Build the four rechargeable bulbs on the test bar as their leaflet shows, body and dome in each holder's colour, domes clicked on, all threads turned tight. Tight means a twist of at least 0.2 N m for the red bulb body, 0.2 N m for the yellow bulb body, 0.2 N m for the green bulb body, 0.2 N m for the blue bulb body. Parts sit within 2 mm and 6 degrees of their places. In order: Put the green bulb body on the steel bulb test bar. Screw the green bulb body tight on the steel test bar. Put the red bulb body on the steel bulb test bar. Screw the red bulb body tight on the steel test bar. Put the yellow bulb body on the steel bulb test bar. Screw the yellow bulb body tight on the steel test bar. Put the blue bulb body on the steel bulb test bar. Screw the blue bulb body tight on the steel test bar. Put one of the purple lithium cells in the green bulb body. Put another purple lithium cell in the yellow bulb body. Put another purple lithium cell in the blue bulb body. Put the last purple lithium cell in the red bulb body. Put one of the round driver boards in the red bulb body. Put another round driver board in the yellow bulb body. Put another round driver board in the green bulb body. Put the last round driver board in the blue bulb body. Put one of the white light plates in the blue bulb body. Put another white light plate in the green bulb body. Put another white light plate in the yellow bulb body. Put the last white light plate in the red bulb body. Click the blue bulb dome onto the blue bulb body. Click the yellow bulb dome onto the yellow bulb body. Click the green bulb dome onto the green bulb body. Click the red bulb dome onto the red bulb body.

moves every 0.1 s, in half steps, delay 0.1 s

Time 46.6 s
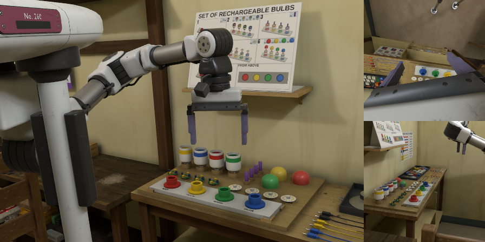C513 R515567460500600500403500524110e451525520

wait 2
R497500503 B501500498
R492500503500498500500 B502499495
R489500506500496500500 B503499493
R486500507500496500500 B504499491
R484500508500496500500 B506499489
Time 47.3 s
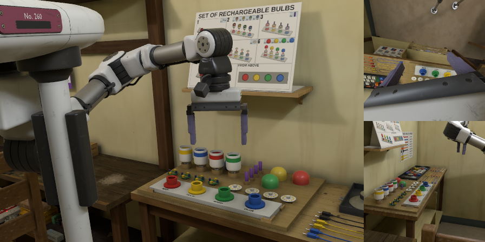C513 R515567460500600501403500524110e452525522

R481500509500494500500 B507498487
R480500511500494500500 B507498486
R477500512500494500500 B507498484
R473500513500494500500 B508498482
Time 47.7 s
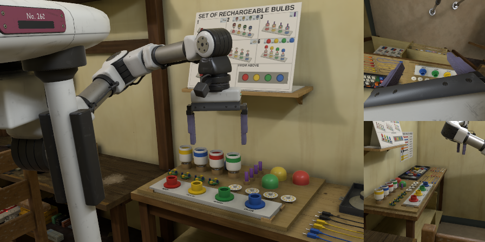C513 R515567461501600501403500524110e454524524

R470500515500492500500 B510497480
R469500517499492502500 B510497479
R469500517499490502500 B511497478
R465500516500490500500 B511497478
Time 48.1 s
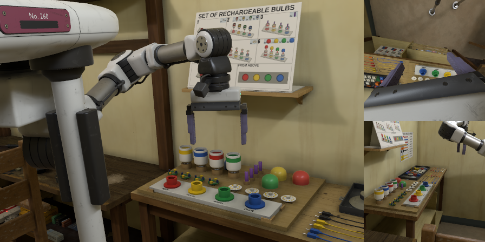C513 R515567461500600500403500524110e459525528

R465500516500490500500 B511497477
R464500518499492502500 B511497476
R464500518500492500500 B512497475
R464500518500490500500 B512497476
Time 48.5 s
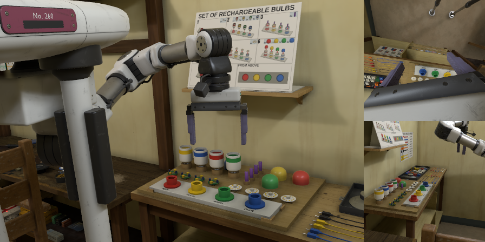C513 R515567460500600500403500524110e462525530

R464500518500490500500 B512497476
R464500518499490502500 B511497476
R464500518499490502500 B511497476
R464500518502492501500 B511497477
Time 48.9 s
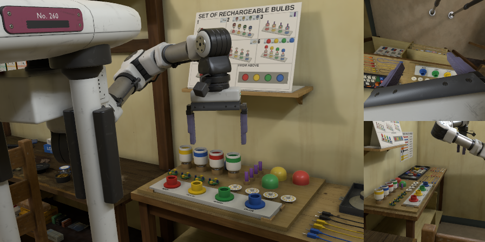C513 R515567460501600500403501524110e466525534

R467500516502492501500 B511497478
R470498515500492500500 B510497479
R472500514500492500500 B509497481
R473500513500492500500 B508497482
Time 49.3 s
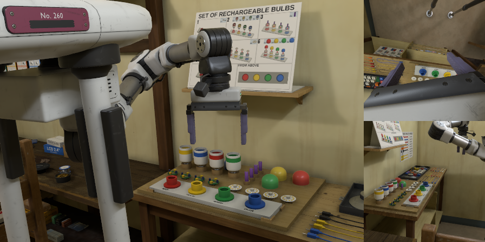C513 R515567460501600501403501524110e472526537

R474500511499494502500 B508498483
R478500510499494502500 B507498485
R480500511500494500500 B507499487
R484500508 B506499489
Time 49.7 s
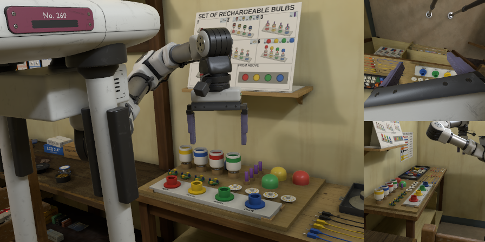C513 R515567460500600500403500524110e475527538

R486498507500496500500 B504499491
R491500505 B503499493
R493500501 B502499495
hold
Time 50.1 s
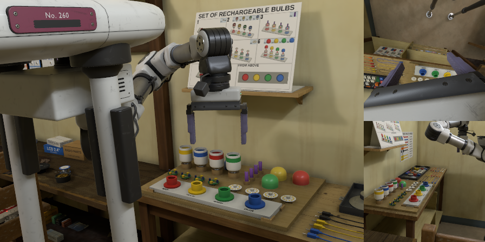C513 R515567460501600500403500524110e476527539

R499500502
hold
hold
hold
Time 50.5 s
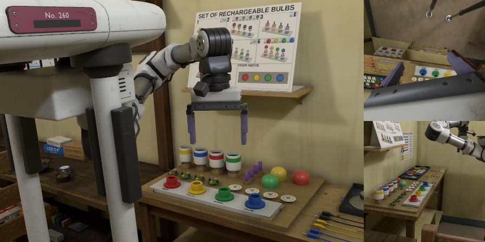C513 R515567460501600500403500524110e477527539

hold
R500508500e500508500
R500524500e500524500
R500540500e500540500
R500552500e500548500
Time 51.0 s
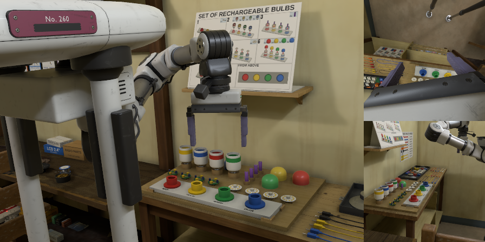C513 R515569460500600500403500524110e477530539

R500556500e499550502
R500550500e499548502
R500544500e500546500
R500542500e500544500
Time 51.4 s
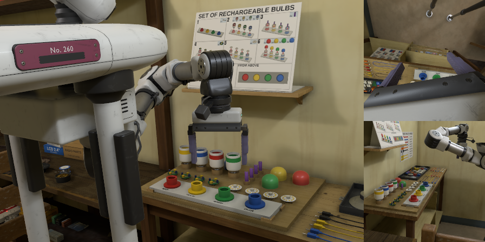C513 R515580460500600500403500524110e477540539

R500540500e500542500
R500530500e501538498
R500516500
R500504500
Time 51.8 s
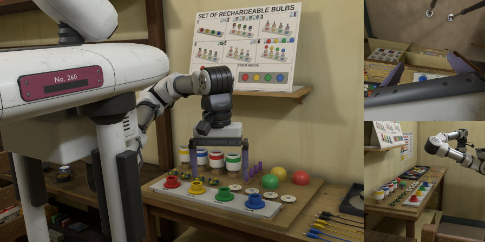C513 R515589460500600500403500524110e477549539

hold
hold
hold
R505498524501502498460
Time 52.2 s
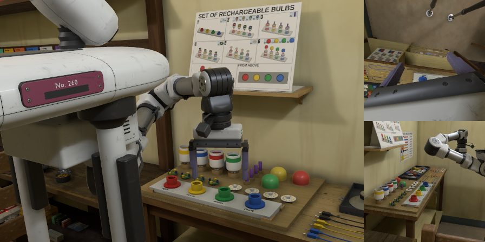C513 R515589460500600500403500524110e477550539

R512498553503504499460
R520502582503504497460e431514521
R523510601506506496500e404496516
R524514612509508493500e403500513
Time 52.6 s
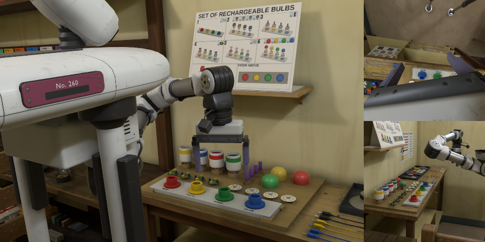C513 R518589473502600502404501527107e469553542

R525516615509510493466e414502507
R525518615509510493500e423502502
R525518615511510494500e436508501
R526518613512512492500e443500496
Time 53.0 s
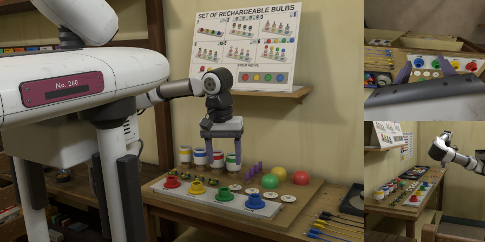C513 R523593497506599508406503534066e450553544

R528520614512512492500e450502496
R527520616514512493500
R527522616513512495500
R526522613513512495500
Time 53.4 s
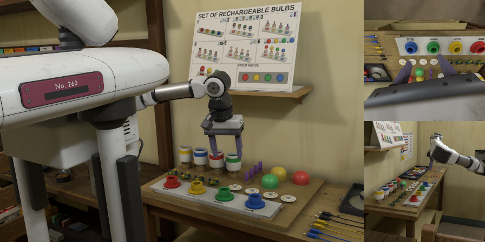C513 R528597521512598516409504542066e440555543

R527522611513512495500
R527522611514512493500
R528522614513510495500
R528522614511510494500
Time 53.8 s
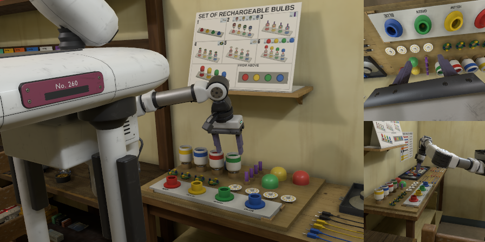C513 R533601545517596523413503550066e437561544

R527524611511510494500
R527526611513510495500
R528526609512510497500
R526526602510508498500
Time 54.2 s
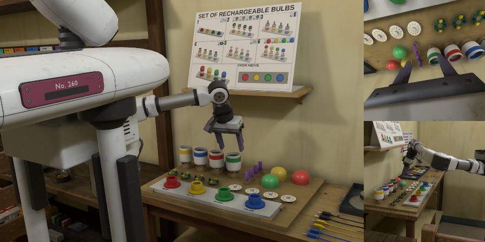C513 R539607572522593529418501557066e439567546

R525526591508506497500
R518528566506504496500
R513526540505502498500
R507514518
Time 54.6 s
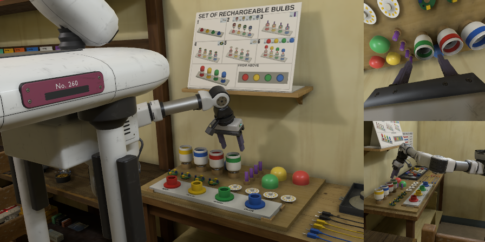C513 R542613586524592532420500559066e442571547

R505504504
hold
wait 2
R497506497
R496512494
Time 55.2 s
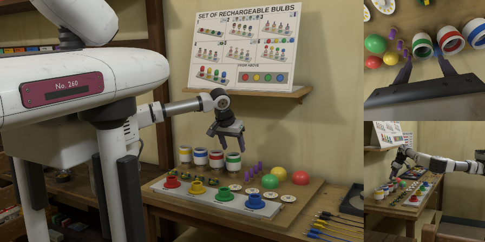C513 R543613587524591533420500560066e443571547

R496528494e491520501
R499542497e493530501
R500548500
R500542500
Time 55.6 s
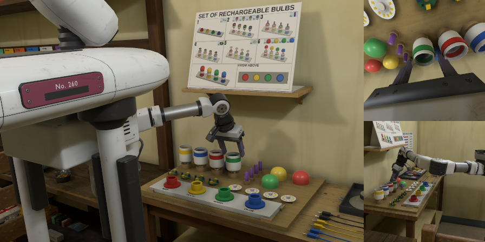C513 R542619586524591533420500560066e441575547

R500524500
hold
hold
R500500500500500500488
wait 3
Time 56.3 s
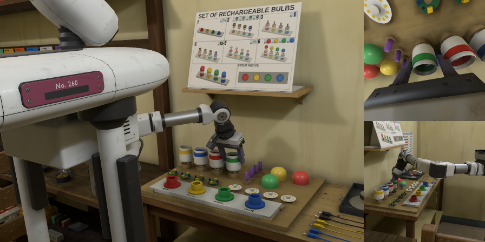C513 R542624586524591533420500559066e441578547

hold
hold
hold
hold
R500480500
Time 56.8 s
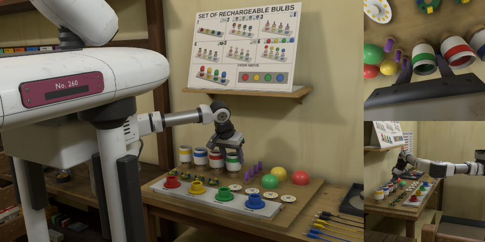C513 R542624586524591533420500559057e441578547

R501460498
R500446496
R498440490
R490436467
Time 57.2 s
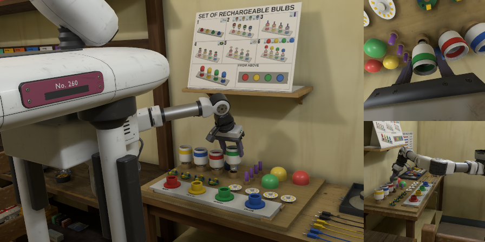C513 R542616586524591533420500559057e441574547

R481436442
R475450420
R470470407e464486492
R468488400
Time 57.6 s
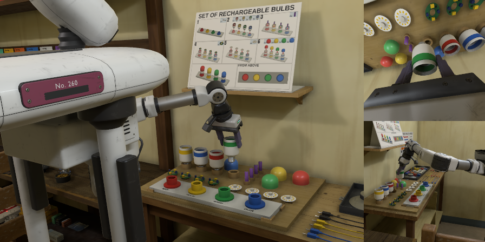C513 R538604572524591533420500559057e437566545

R467498397
R467508397
R469516398
R471522405
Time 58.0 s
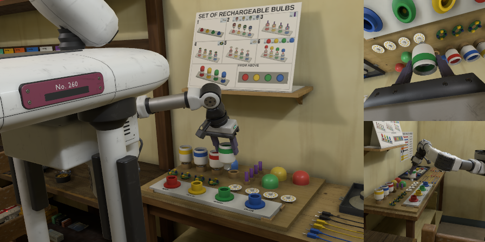C513 R531604551524591534420499559057e430565544

R474526417
R480526439
R488524460
R495514481
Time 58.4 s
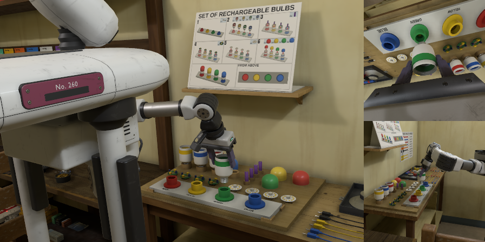C513 R526610534524591533420500559057e428565543

hold
R500500500498500499500
hold
hold
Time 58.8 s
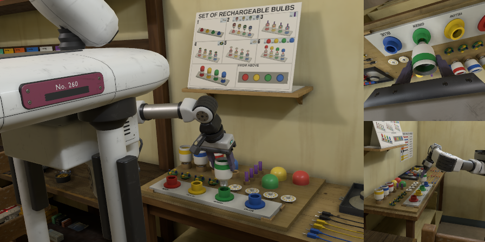C513 R526611534524591533420500559057e427565543

hold
R500504500
R501508503e501510503
R501516503e501512503
R500522500e501514503
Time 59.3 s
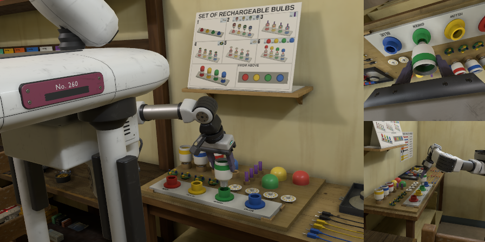C513 R526611534524591532420500559057e427566543

R501526498
R500524500
R500514500
hold
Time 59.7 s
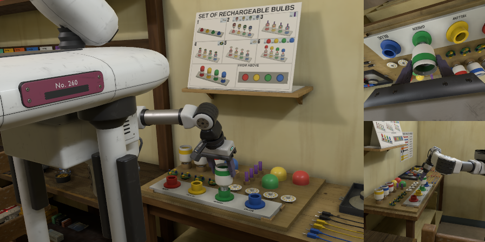C513 R526616534524591533420500559058e428569544

hold
R500506500500502500511
hold
hold
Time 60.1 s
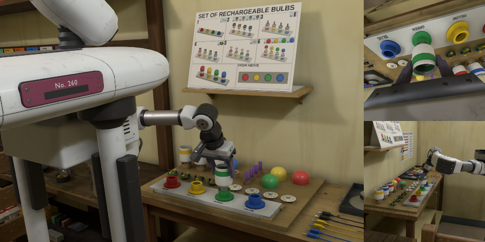C513 R526617534525591533420500560063e427569544

hold
hold
hold
R500500500487498510500
R499500497474498520500
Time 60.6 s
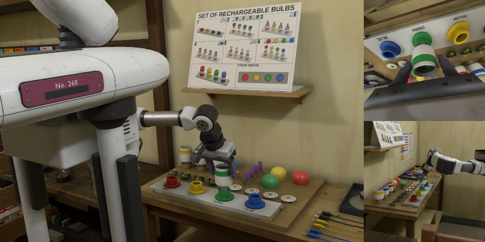C513 R526617534525591532420500560068e427569544

R499500497468500524500
R499500497468502524500
R499500497471500522500
R499500497474500521500
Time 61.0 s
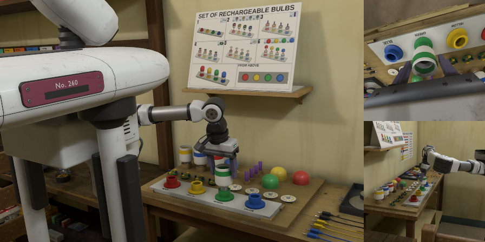C513 R526617534510599513420500560068e433569545

R498500499484500513500
hold
hold
hold
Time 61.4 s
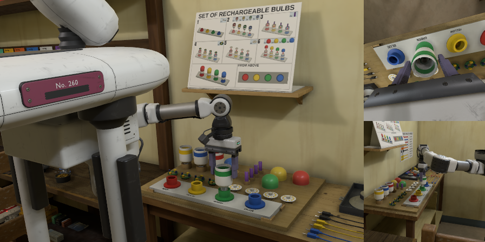C513 R526617533500600500420500560068e438569546

hold
hold
R500500500500492500500
R500500500500454500500
R500500500500412500500
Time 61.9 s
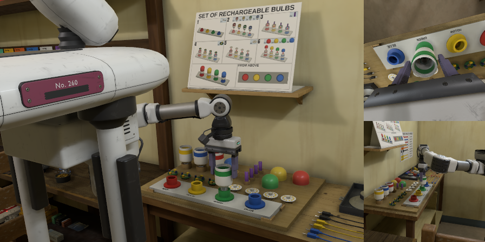C513 R526617533500600500419500558068e438569546

R500500500500392500500
R500500500500388500500
R500500500499386502500
R500500500500386500500
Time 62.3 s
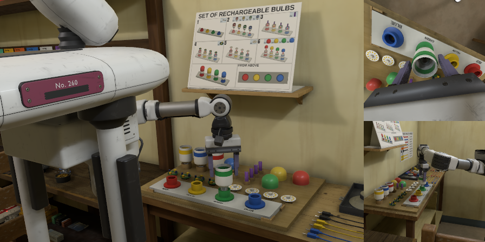C513 R526617533500600500402500480068e437563545

R500500500500388500500
R500500500500388500500
R499500502500386500500
R499500502500386500500e499476493
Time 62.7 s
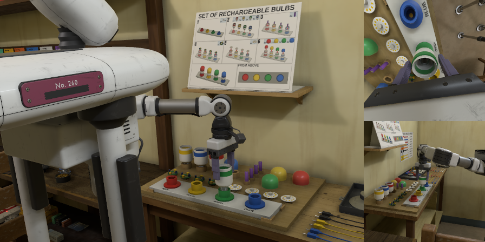C513 R526617533500600500440500420068e437559544

R500500500500388500500
R502498501500388500500
R500498500500388500500e501476492
R500500500500386500500e500502500
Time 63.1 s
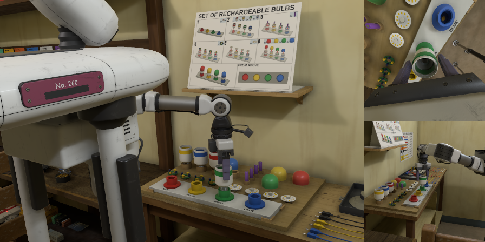C513 R526617533500600500518500402068e437553542

R500500500500386500500
R500500500500388500500e502502501
R500500500500388500500e499506502
R501500498500394500500
